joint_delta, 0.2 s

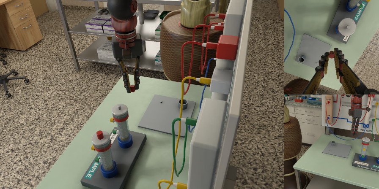R joints 41 29 22 69 0 60 146, 556 -448 238, 0 0 -100, -12 -99 0, 16. Torso joints 280. Base. Camera 1240 -523 734, -77 12 -62, 21 97 -8

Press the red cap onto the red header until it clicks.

R499574453405500564501484 B500500500
